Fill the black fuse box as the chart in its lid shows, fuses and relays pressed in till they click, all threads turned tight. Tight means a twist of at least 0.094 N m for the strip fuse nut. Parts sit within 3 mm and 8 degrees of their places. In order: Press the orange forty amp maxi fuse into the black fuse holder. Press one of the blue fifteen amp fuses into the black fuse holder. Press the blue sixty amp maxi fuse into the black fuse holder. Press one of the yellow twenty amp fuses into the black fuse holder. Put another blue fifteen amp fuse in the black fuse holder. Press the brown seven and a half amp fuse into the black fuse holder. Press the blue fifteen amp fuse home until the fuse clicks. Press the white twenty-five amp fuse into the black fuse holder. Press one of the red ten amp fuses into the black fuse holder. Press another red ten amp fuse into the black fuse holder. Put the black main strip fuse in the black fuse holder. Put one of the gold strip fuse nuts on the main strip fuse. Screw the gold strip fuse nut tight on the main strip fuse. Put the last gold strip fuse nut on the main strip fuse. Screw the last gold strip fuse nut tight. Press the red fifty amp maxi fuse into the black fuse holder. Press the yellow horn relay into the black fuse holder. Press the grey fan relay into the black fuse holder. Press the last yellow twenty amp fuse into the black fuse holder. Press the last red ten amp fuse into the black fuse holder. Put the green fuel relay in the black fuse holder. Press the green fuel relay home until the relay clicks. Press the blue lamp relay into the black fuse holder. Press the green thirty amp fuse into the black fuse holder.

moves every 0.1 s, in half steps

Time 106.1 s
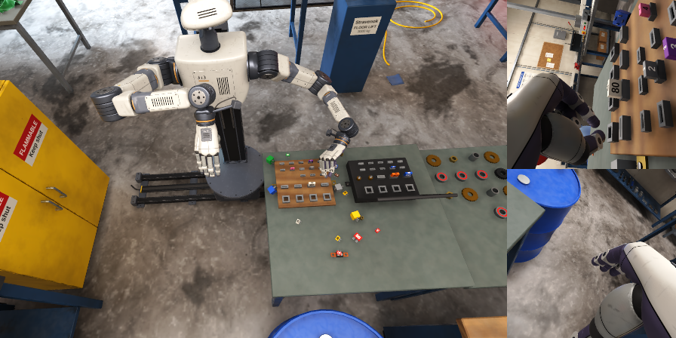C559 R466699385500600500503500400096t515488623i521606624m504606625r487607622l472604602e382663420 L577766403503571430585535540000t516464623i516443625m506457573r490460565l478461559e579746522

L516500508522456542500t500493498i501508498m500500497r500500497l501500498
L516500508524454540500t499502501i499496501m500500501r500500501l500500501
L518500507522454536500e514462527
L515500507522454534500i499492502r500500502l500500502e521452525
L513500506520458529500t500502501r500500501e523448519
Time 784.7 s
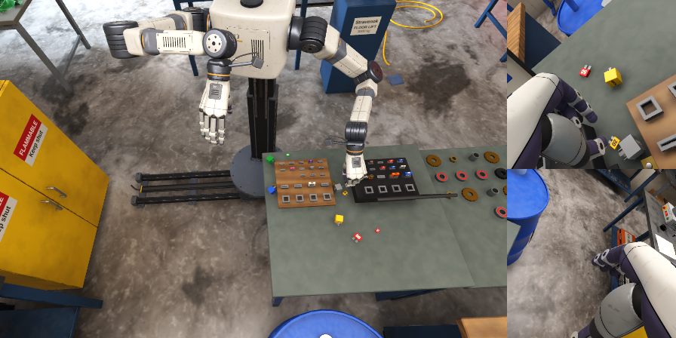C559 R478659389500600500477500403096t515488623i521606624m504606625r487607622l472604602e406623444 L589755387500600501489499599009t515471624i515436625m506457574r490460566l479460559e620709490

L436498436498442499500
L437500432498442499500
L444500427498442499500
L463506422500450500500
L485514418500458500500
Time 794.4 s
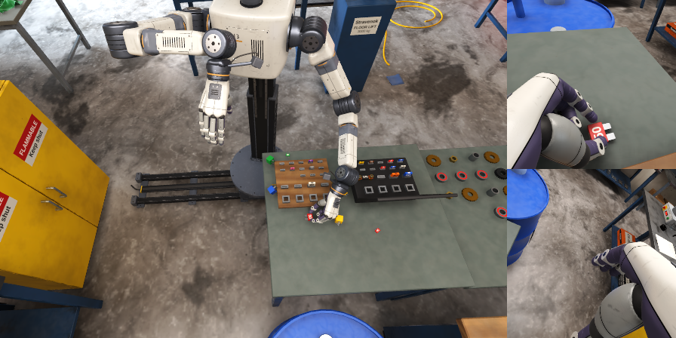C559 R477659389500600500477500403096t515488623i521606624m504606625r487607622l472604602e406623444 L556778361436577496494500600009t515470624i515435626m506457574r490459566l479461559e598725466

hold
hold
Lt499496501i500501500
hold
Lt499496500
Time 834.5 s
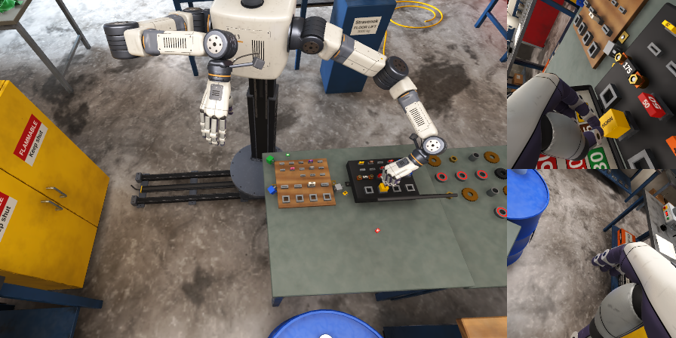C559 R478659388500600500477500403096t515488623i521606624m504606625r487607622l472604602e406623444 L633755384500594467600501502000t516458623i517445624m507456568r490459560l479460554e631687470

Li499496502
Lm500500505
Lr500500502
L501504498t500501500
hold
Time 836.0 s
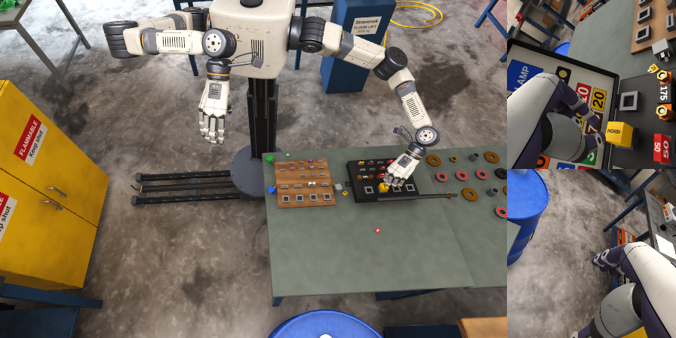C559 R478658389500600500477500403096t515488623i521606624m504606625r487607622l472604602e406623444 L633753385500598481578512562000t515464624i516442626m507456574r490460566l478461559e633686481

L498498499512438510500
L498498499512438510500e513462522
L498498499512444507500e513460513
L498498499512450505500e508472509
L498498499510456503500e504486508
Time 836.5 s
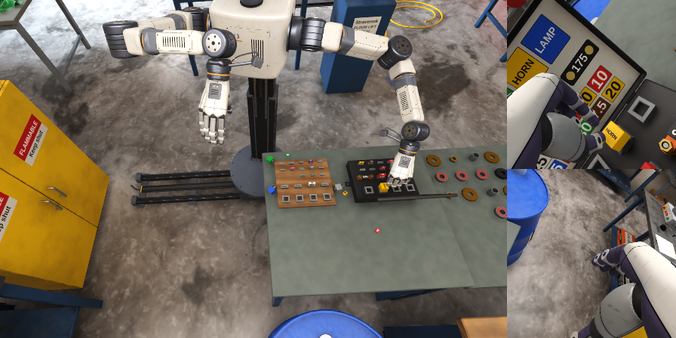C559 R478658389500600500477500403096t515488623i521606624m504606625r487607622l472604602e406623444 L632752385500600492535507594000t515464624i516442626m507456574r490460566l478461559e636678487

L498498499507462504500e502494504
L500500500506464502500e499504507
L500502500507466501500e496512507
L500508500507470501500e493524502
L500516500504476501500e490530502
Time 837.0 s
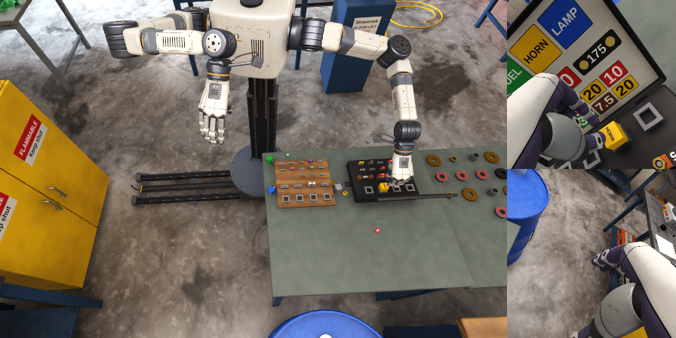C559 R478658389500600500477500403096t515488623i521606624m504606625r487607622l472604602e406623444 L632752385500600499504501600000t515464624i516442626m507456574r490460566l478461559e635680488

L500514500503486500500e493524502
hold
L500502500
hold
L500504500
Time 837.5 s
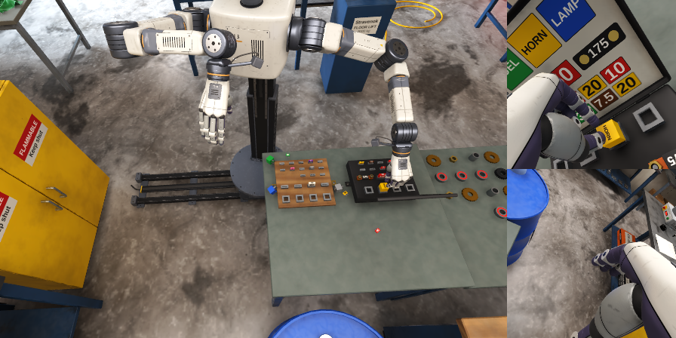C559 R478659389500600500477500403096t515488623i521606624m504606625r487607622l472604602e406623444 L632754385500600500498500600000t515464624i516442626m507456574r490460566l478461559e634683488

L499516502
L499528502502498501500
L502534504
L505532507504500501500
L506538515507500501500
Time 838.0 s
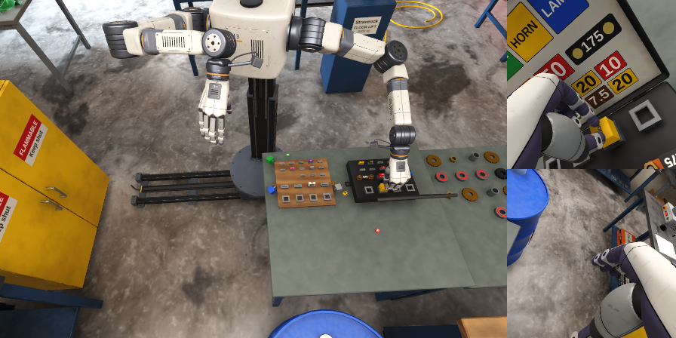C559 R477658389500600500477500403096t515488623i521606624m504606625r487607622l472604602e406623444 L632758385500600500497500600000t515464624i516442625m507456574r490460566l478461559e634684487

L509548520510500501500
L511554522512500502500t500501500
L509560526514500502500
L508560528
hold
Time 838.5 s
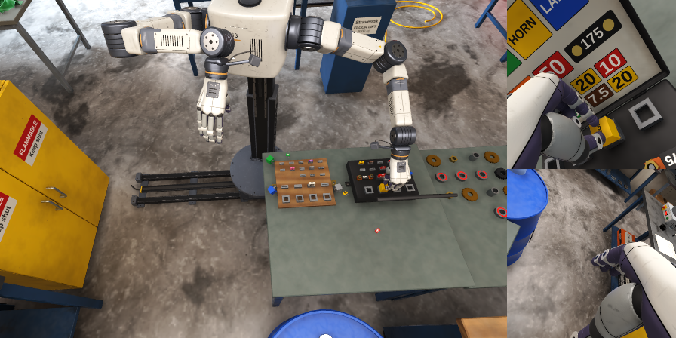C559 R476658390501600500477500403096t515488623i521606624m504606625r487607622l472604602e406623444 L633759385499600500497500600001t515465624i516441625m507456574r490460566l478461559e634684485

hold
hold
L506546521511500499500
L501532514508500499500
L498512506504500501500i500501500
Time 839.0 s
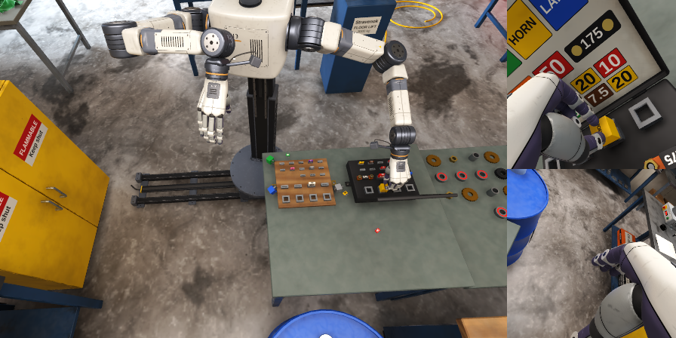C559 R477659389500600500477500403096t515488623i521606624m504606625r487607622l472604602e406623444 L633759385499600500497500600001t515465624i516441626m507456574r490460566l478461559e634684486

L497492500500500500500
L496476499i500502500
L494462498
L497472500e506480499
Li500499500e503488497
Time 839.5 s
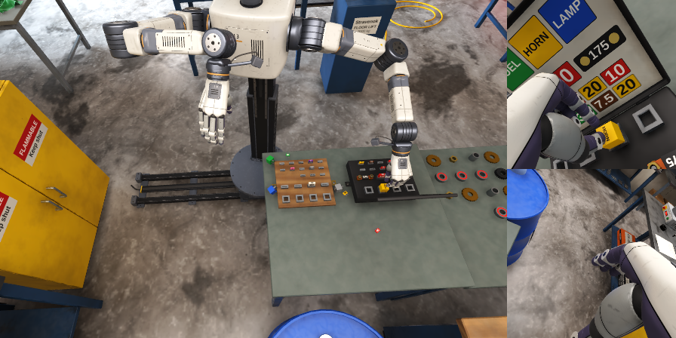C559 R477658389500600500477500403096t515488623i521606624m504606625r487607622l472604602e406623444 L632753385500600500497500600000t515465624i516442626m507456574r490460566l478461559e634683488

Li500499500
L501502498
L497502500501500498500t500506500i499494500
L481504505502498491500t500515500i499486500
L458508510503496484500
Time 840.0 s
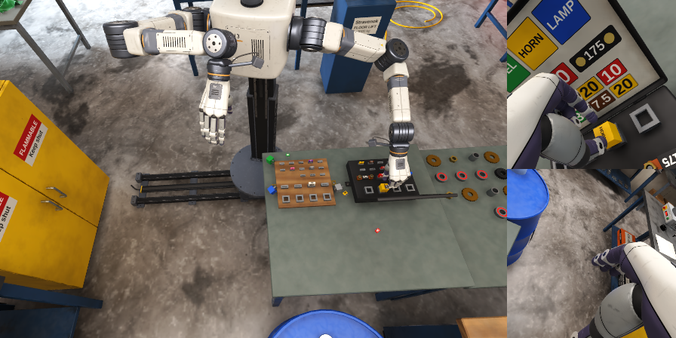C559 R478658389500600500477500403096t515488623i521606624m504606625r487607622l472604602e406623444 L629754386504600501496499600014t515474624i515433626m507456574r490460566l478461559e634683488

L430510512505496473500
L408514514507494464500
L396516515506492458500
L392518517504490454500
L389518517504490451500
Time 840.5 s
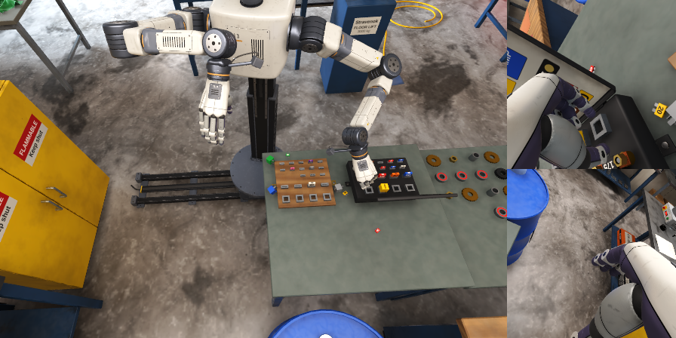C559 R478658389500600500477500403096t515488623i521606624m504606625r487607622l472604602e406623444 L605758390538592508488497599022t515479624i515428626m507456574r490460566l478461559e630693480

L391522519504492451500
L405536514503492453500
L423554511503492453500
L456556505503496466500
L485548503503498481500
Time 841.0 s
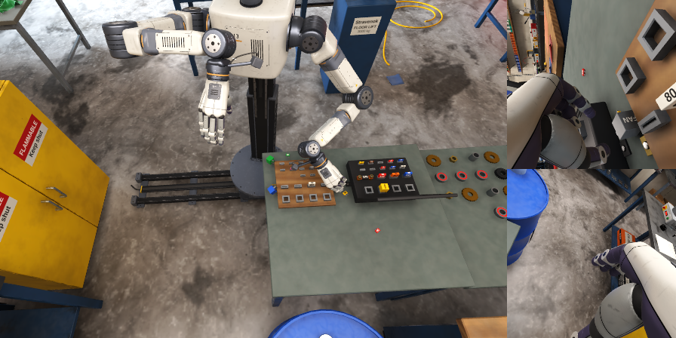C559 R477659388500600500477500403096t515488623i521606624m504606625r487607622l472604602e406623444 L587768392569572513481500598022t515480624i515428626m507456574r490460566l478461559e608718468

L502530501501500493500
hold
L502502501
hold
L500502500
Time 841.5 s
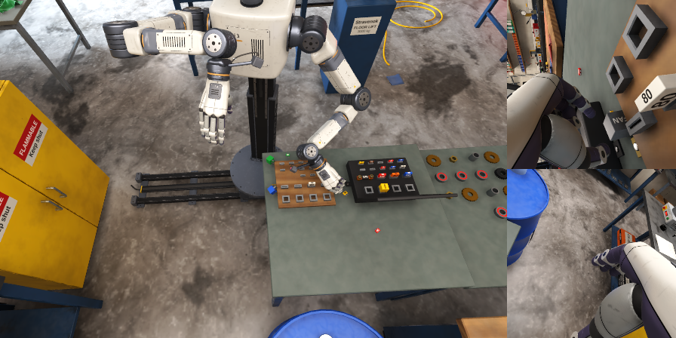C559 R478659389500600500477500403096t515488623i521606624m504606625r487607622l472604602e406623444 L587771393570570513481500598022t515480624i515428626m507456574r490460566l478461559e606720468

L501518498499496502500
L503536500499494502500
L502540501
L500532500
L500520500
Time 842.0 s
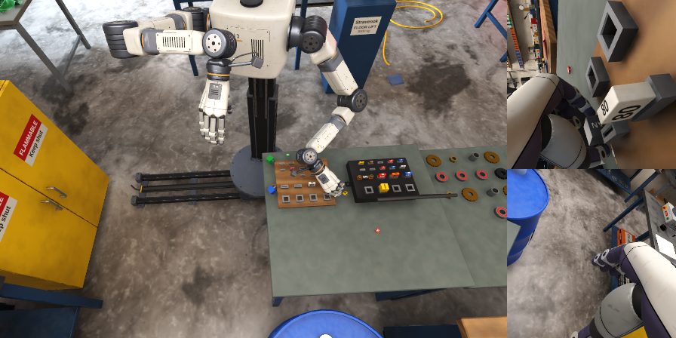C559 R478659389500600500477500403096t515488623i521606624m504606625r487607622l472604602e406623444 L587779393569571515479500598022t515480624i515428626m507456574r490460566l478461559e604722469

hold
hold
Lt501495500i500506500
hold
Lt501495500i500507499
Lt500496500i500507499
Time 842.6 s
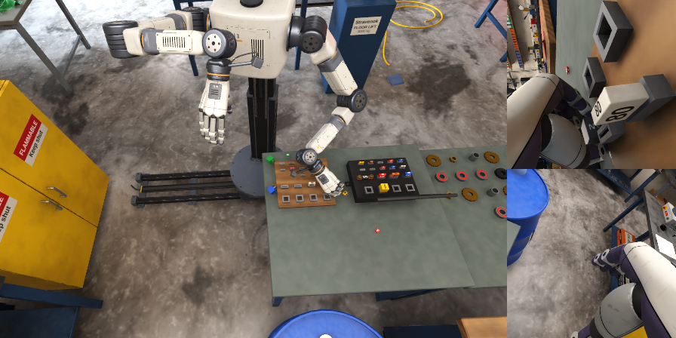C559 R478659389500600500477500403096t515488623i521606624m504606625r487607622l472604602e406623444 L587779393569571515479500598015t515475624i515433626m507456574r490460566l478461559e603722469

Lt500496500i500506500
Lt500497499i500503499
Lt501493498i501507498m500500498r500499498l501500498
Lm500500497r500500497
Lt501494499i501505499m500500497l501499497
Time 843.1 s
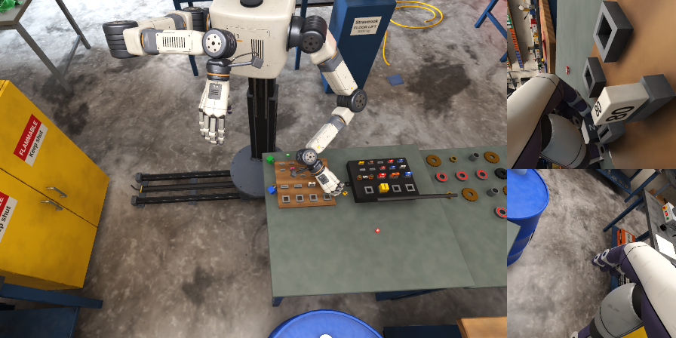C559 R478659389500600500477500403096t515488623i521606624m504606625r487607622l472604602e406623444 L587779393569571515479500598013t515474624i515435625m507456572r490460564l479461558e603722469

L500492500m500500497r500500497
L500480500t500495499m500500497r500500497l501500498
L500470500m500500497l500500498
L500464500500498500500m500500497r500499497l500500498
L500472500
